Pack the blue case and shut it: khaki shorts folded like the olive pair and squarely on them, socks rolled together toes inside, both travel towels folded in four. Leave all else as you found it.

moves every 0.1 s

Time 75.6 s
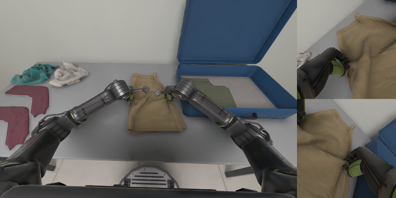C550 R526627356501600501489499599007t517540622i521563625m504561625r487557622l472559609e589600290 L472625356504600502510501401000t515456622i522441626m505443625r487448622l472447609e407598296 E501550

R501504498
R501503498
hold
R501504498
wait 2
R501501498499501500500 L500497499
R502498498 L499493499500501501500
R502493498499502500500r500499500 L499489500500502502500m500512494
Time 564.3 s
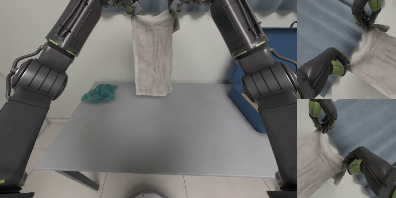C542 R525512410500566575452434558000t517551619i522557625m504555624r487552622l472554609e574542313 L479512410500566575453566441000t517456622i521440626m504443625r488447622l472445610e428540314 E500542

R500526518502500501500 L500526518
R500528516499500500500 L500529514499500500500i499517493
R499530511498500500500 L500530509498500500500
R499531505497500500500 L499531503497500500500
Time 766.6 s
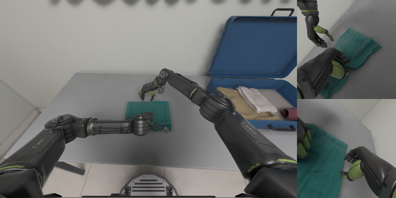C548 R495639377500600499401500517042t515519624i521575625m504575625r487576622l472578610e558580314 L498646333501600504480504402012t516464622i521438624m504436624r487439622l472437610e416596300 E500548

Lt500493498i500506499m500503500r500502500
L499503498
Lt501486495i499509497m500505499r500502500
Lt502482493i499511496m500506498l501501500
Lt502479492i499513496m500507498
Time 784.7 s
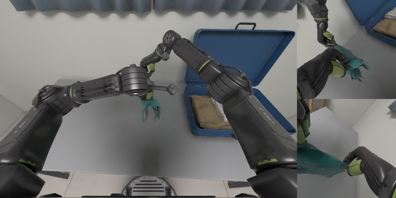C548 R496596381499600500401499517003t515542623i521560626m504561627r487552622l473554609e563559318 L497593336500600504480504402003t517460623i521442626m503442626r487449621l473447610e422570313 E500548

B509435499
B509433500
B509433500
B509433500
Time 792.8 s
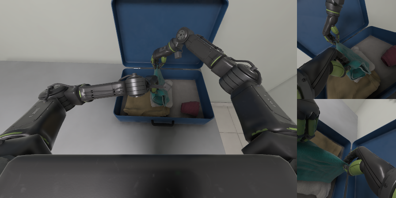C558 R510621383499600505402498519003t515542623i521560626m504561627r487552622l473554609e573572315 L505620339527596505482510402002t518460623i521442626m503442626r487449621l473447610e414588304 E500559

R474503498504502500500 L470504498500499492500e461500479
R475503498503502500500 L470503498500500492500
R474502498503502500500 L470503498499500492500
R473502498504502500500 L470504498499500492500i499520492
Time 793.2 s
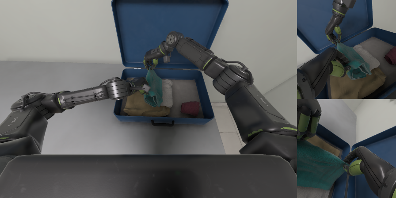C558 R499623383499600509402497521003t515542622i521560626m504561627r487552622l473554609e569574315 L493622338538592505484512402002t518459623i521442626m503442626r487449621l473447610e398588294 E500559

R473502498504502501500 L471504498500500491500
R473502498504502501500 L473506498500500490500
R472503498505502500500e484500503 L474508498500500489500t501473487l500501500
R473506498505502500500e484500502 L476510498500500488500
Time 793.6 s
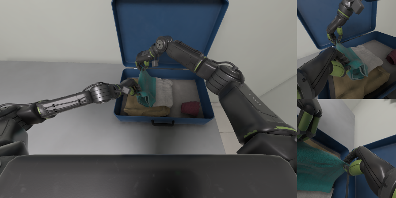C558 R487624383499599516403496524003t515542622i521560626m504561627r487552622l473554609e563574316 L482624338551586505485514402002t519459623i522442626m503442626r487449621l473448610e385586282 E500559

R474508499505502501500 L477511498500500488500
R475510499505503501500 L478511499500500488500
R476512498505503501500 L479512499500500488500m501511495r500501500
R478514498505502501500 L481513498500500489500
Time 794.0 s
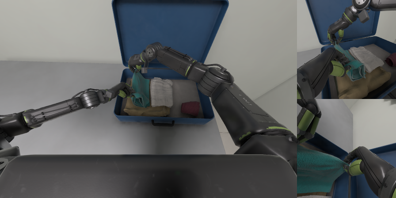C558 R476630382499597523404493527003t515542622i521560626m504561627r487552622l473554609e556577316 L473629338566575505488517402002t519459623i523441626m504442626r487450621l473448610e377584270 E500559

R478515498504502501500 L482514498500500489500
R483511499503502501500 L486511498500500491500
R488508499503502500500 L489508498500499493500
R495504499502501500500 L495504498
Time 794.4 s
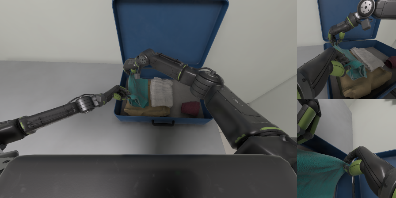C558 R469635382499596527405491529003t514542622i521560626m504561627r487552622l473554609e550580315 L467633338574567506491519402002t519459623i523441626m504442626r487450621l473448610e375585264 E500559

L500502498499500499500
hold
hold
hold
hold
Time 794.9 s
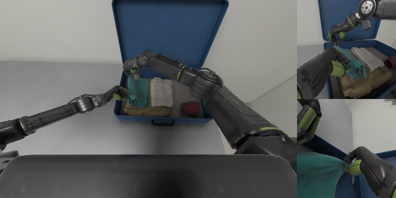C558 R468635382499596527405491529003t514542622i521560626m504561627r487552622l473554609e549580315 L467634338574567505491518402002t519459623i523441626m504442626r487450621l473448610e375585264 E500559

R501499499 L500500499500500502500
R501501499 L500501500500500505500
R501503499 L500502501500501507500
R500504499 L500503502500501509500
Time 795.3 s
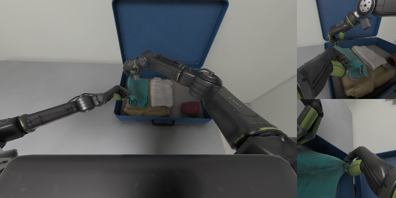C558 R468636382499596527405491529003t514542622i521560626m504561627r487552622l473554609e548580315 L466635339569572505489517402002t519459623i523441626m504443626r487450621l473448610e375584265 E500559

R500505499501500501500 L500503501500500510500
R500505499 L500503500500500511500
R500505498 L500504499500500511500e502495511
R499505498 L501504499500500510500
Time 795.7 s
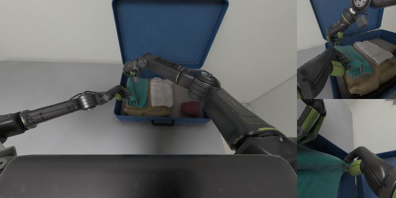C558 R468639382498596528405490528003t514542622i521560626m504561627r487552622l473554609e548582314 L466637339558581505486516402002t519459623i523441626m504443626r487450621l473448610e375582269 E500559

R499506499i499480492 L501504499500500510500
R499505499 L501503499500500510500
R500503499 L501503499500500509500
R501502499 L501502499500500506500
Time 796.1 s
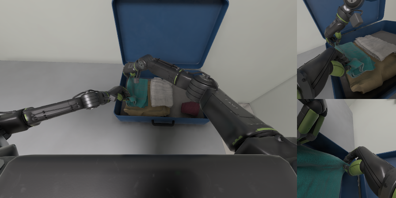C558 R467641382498596528405490528003t515542622i522560626m504561627r487552622l473554609e546583314 L465639339546589505485513402002t519459623i523441626m504443626r487450621l473448610e377582272 E500559

L502500499500501503500
hold
hold
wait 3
R502498498 L502499499
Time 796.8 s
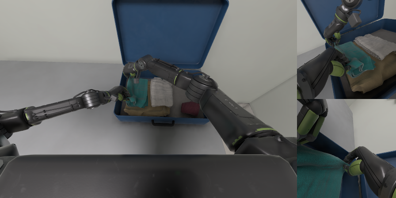C558 R467642382498596528405490528003t515542622i522560626m505561627r487552622l473554609e546583314 L465639339544590504484513402002t519459623i523442626m504443626r487450621l473448610e377582273 E500559

hold
hold
R501499499
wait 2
R502495498 L503496499500499499500
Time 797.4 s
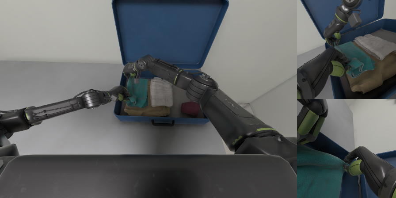C558 R467642382498596528405490528003t515542622i522560626m505561627r487552622l473554609e546583314 L466639339544590504484513402002t519459623i523442626m504443626r487450621l473448610e377582273 E500559

R504491498 L506492499500499497500
R507487499 L509488499500500494500
R508485499e508491505 L512486499500500492500
R509485499 L514485499500499492500
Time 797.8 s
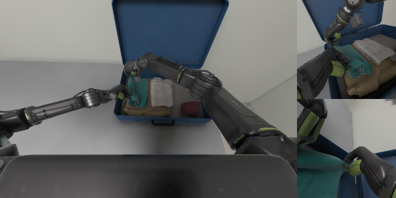C558 R469638382498596528405490529003t515542622i522560626m504561627r487552622l473554609e550581315 L468636339550587504485514402002t519459623i523442626m504443626r487450621l473448610e378582273 E500559

R510486498499500500500 L515485499500500492500
R511488498 L516487499
R511488499 L517487499
R512490499 L518488500500499501500
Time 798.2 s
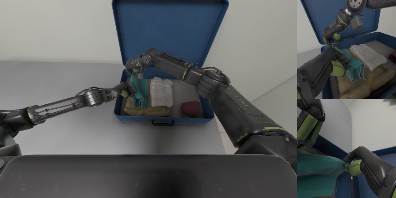C558 R473633382498596527405490529003t515542622i522560626m505561627r487552622l473554609e555579316 L476630339557582504486515402002t519459623i523441626m504443626r487450621l473448610e379584275 E500559

R513490499 L519488500500499502500
R514491499 L520489499501500503500
R514492499 L519490499501500503500
R512494499 L516493499500500502500
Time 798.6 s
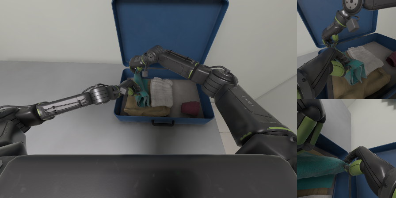C558 R479629382498596527405490529003t515542622i522560626m505561627r487552622l473554609e560578315 L483626340554584505487515402002t519459623i523441626m504443626r487450621l473448610e384587280 E500559

R508496499 L512495498500500502500
R504498499 L506497498
R502498499
Li497521492
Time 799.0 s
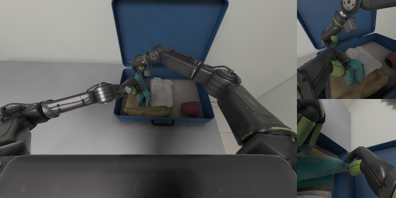C558 R481629382498596527405490529003t515542622i522560626m505561627r487552622l473554609e562578315 L486625340553585505486515402002t519459623i523441626m504443626r487450621l473448610e386588283 E500559

hold
hold
L501499499t501472486i499521491l500501500
hold
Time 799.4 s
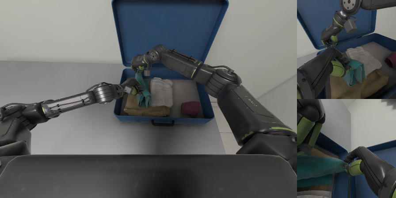C558 R481628382498596527405490529003t515542622i522560626m505561627r487552622l473554609e562578315 L486625340553585505486515402002t518459623i522442627m504443626r487450621l473448610e386588283 E500559

hold
hold
hold
hold
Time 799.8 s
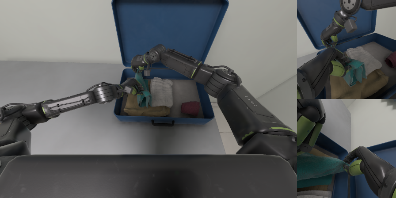C558 R481628382498596527405490529003t515542622i522560626m505561627r487552622l473554609e562578315 L486625340553585505487515402001t520460623i525443627m504444626r487450621l473449610e386588283 E500559

hold
hold
hold
hold
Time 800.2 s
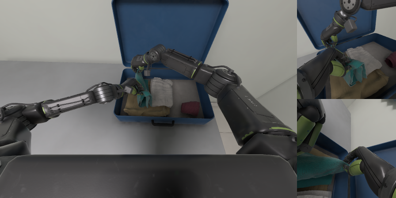C558 R481628382498596527405490529003t515542622i522560626m505561627r487552622l473554609e562578315 L486625340553585505486515402001t520460623i525443627m504444626r487450621l473449610e386588283 E500559

hold
R500500499 L501502499500501500500e499497502
R499502499501500499500 L500506499
R497504499 L497509499500501499500
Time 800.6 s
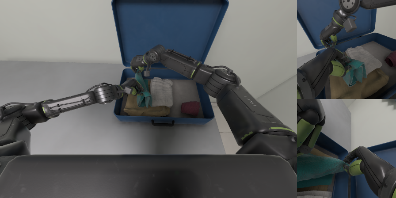C558 R480629382499596527405491529003t515542622i522560626m505561627r487552622l473554609e562578315 L486626340553585505486515402001t520460623i525443627m504444625r487450621l473449610e386587283 E500559

R494505499 L494511498499501498500
R493505498 L491510498500500497500
R492505498 L488508498500500496500
R492504499 L486506498500500496500
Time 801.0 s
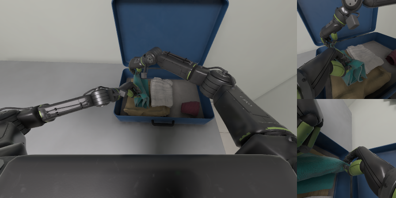C558 R477632382499596527405491529003t515542622i522560626m505561627r487552622l473554609e558579315 L482630340557582504486515402001t520460623i525443627m504444626r487450621l473449610e383588278 E500559

R492504499 L486505499500500497500
R492505499 L487505499500500498500
R492505499 L488507499
R494505499 L488507499
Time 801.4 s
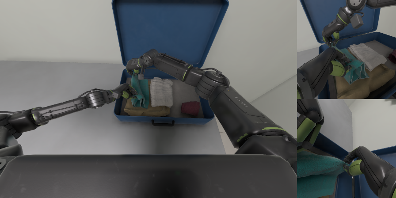C558 R473635382499596527405491529003t515542622i522560626m505561627r487552622l473554609e554580315 L475634340559580504486515402001t520460623i525443627m504444626r487450621l473449610e380586274 E500559

R494506499 L488507499
R493507499 L488507498500500501500
R492508499 L488507498500500502500
R491509499 L488506499500500505500
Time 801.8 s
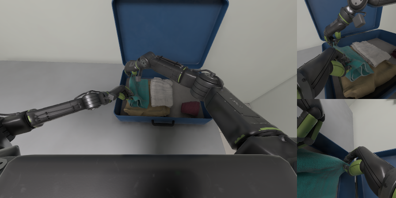C558 R470638382499596527405491528003t515542622i522560626m505561627r487552622l473554609e550581315 L470637339558582504486515402001t520460623i525443627m504444626r487450621l473449610e378584271 E500559

R492509499 L489505499500500507500
R493507499 L491504499500500506500
R496505499 L495502499500500504500
R498502498 L498500499500500503500
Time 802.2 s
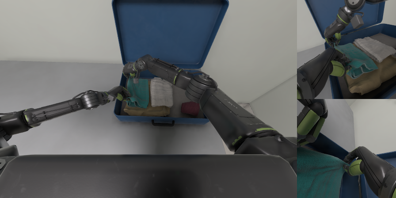C558 R467642382499596527405491528003t515542622i522560626m505561627r487552622l473554609e545583314 L466639339551586504485514402001t520460623i525443627m504444625r487450621l473449610e377583271 E500559

hold
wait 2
Rt503521490i498482493m500489495 Lt498474488i495518492m501509496l500499500
Rt503518492i498484494 Lt497485494i496512495m501506497r500497500l500497500
Rt503516494i499485495m500490496 Lt495499499i497503498m500500499r500493500l499493500
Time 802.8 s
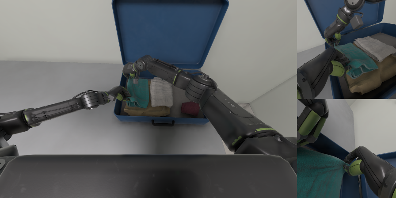C558 R467642382499596528405491528003t514542623i520560626m504561627r487552622l473554609e545583314 L466639339550586504485513402002t520460624i523442626m504444626r487449621l473447609e377582271 E500559

Rt502507498i500490497m500493497r500503500l500503500 Lt495504501i498500499m500498500r500492500l500495499
Rt501498501i500496499m500496498r500505500l500505500 Lt495504501i498501499l500494500
Rt501495501i500498499m500497499r500506500l500506500 Lt496502500
Rt501493501i500501499m500500499r500506500l500506500 Lt497504500i499498499m500497500r500497500l500495500
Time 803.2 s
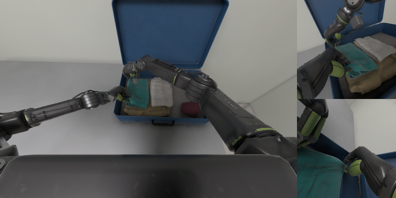C558 R467642382499596528405491528007t515536624i521558626m504559626r487557622l473559609e545583314 L466639339550586504485513402008t514466625i521442625m504442626r487442621l472440609e377582271 E500559

Rt500494500 Lm500498500
Rt500496500 Li500498500
Rt500499500m500501500 Lt501499500
Rt500499500i500502500m500503500r500502500l500502500 Lt502501500i501498501m500498500r500497500l500498500
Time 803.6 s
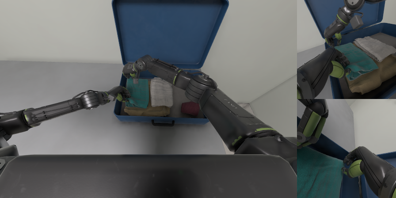C558 R467642382499596528405491528013t515532624i521560625m504560625r487561622l473563609e545583314 L466639339550586504485513402013t514468625i521439625m504440626r487440621l472437609e377582271 E500559

hold
Rr500502500l500502500 Lt501501500
Ll500499500
R501498499t500498500i500502500m500502500r500503500l500503500 Lt500502500i500497500m500497500r500498500l500497500
Rl500502500
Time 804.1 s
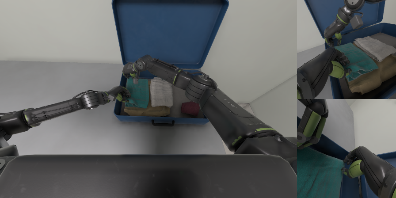C558 R467642382499596528405491528018t515530624i521563625m504563625r487564622l473566609e545583314 L466639339550586504485513402018t515470625i521437626m504436625r487436621l472434609e377582271 E500559

Lm500498500
Ri500501500 L500498499
R501498499t500498500i500503500m500502500r500502500l500502500 Lt500502500i500498500m500498500r500498500l500498500
R501497499 L500498499
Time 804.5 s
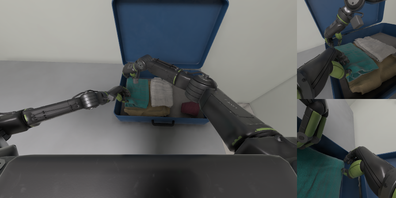C558 R467642382499596528405491528022t515528624i521566625m504565625r487566622l473568609e545583314 L466639339550586504485513402022t515472625i521434626m504434626r487434621l472432609e377582271 E500559

R501496498t500497500m500503500r500502500l500503500 L500496499t500503500i500498500m500498500r500498500l500498500
R502494498i500501500 L499494499
R502489497 L498489499
R502482496 L496482499
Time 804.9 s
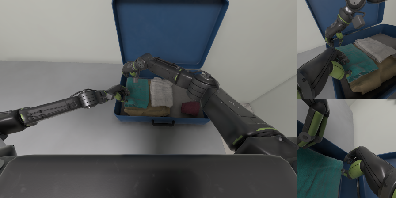C558 R467639382499596528405491528026t515526624i521567625m504568625r487568622l473570609e546582314 L465636339550586504485513402026t515474625i521433626m504433626r487433621l472431609e376581271 E500559

R503476495e510488505 L494476499e492481499
R503473494e510486506 L492474499
R508472492500503501500e517488505 L490474499500501503500
R516471490499508503500 L487475497500502508500
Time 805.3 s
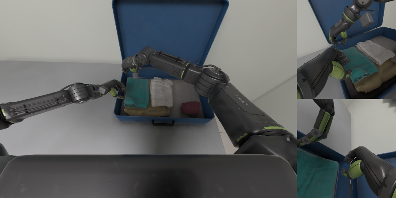C558 R469627379499596528406490532026t515526624i521567625m504568625r487568622l473570609e553577316 L460625339547588504484513402026t515474625i521433626m504433626r487433621l472431609e373572270 E500559

R526470489499511503500 L486477496500502511500
R533473487499511503500 L485480494499502510500
R537475486499511503500 L484482493499502510500
R538477486499510502500 L484483493500502509500
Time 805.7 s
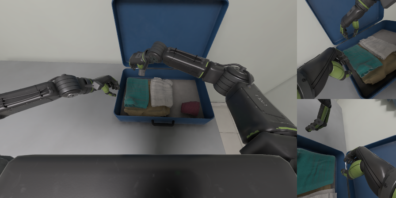C558 R483616374499596527413486547026t515526624i521567625m504568625r487568622l473570609e570575315 L452617337533594502479509403026t515474625i521433626m504433626r487433621l472431609e369565268 E500559

R539477486499510502500 L484483493500502509500
R539479486499511503500 L485484493499502509500
R539481486499513504500 L486484493499501509500
R541482486499514504500e535495484 L487484493500500508500
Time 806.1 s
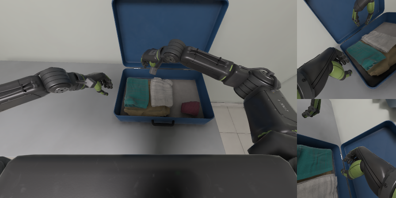C558 R500607369499596526424482562026t515526624i521567625m504568625r487568622l473570609e586573310 L445611334521598500476505403026t515474625i521433626m504433626r487433621l472431609e368560265 E500559

R542483486500514503500e533494483 L488485493500500508500
R542485486500514503500e532494481 L488487493500500507500
R542486486499513503500e530496479 L488487492500500507500
R542487486499513503500e528496478 L488488492500500507500
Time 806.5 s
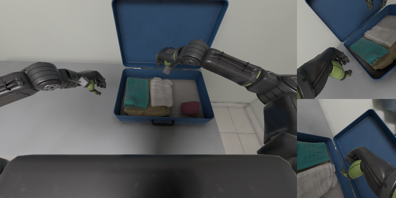C558 R518601363499596526439479576026t515526624i521567625m504568625r487568622l473570609e600571301 L439606331510599501476503403026t515474625i521433626m504433626r487433621l472431609e366557261 E500559

R542488486500512503500e528493476 L489488492500500506500
R542488486500512503500 L490489492500500506500
R537489488500510503500 L491490493500500506500
R529493490499508502500 L493493495499501504500
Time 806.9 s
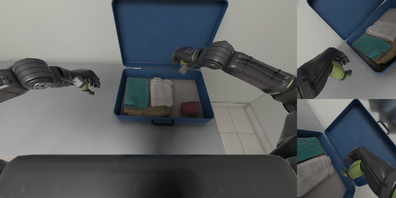C558 R533597359499596527452476585026t515526624i521567625m504568625r487568622l473570609e612568290 L434602329503600501476501403026t515474625i521433626m504433626r487433621l472431609e365555259 E500559

R518495494499505501500 L496495497500500503500
R508497497 L498497498500500501500
hold
L500499499500500500500
